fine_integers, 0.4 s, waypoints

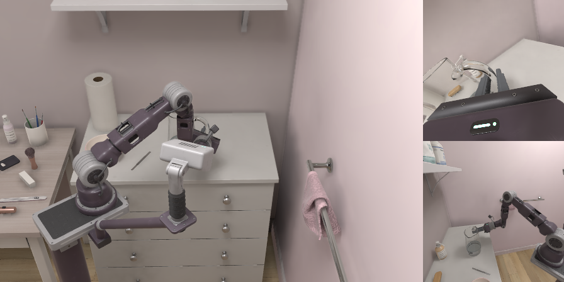R 643 119 123, 67 67 -32, 60 -74 -30, 17. Camera -251 -1019 1211, 49 61 -62, 78 -62 1
64283,11863,12280,-20878,-4919,-13088,1688

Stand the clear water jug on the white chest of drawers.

64282,11865,15480,-19636,-3110,-11913,0
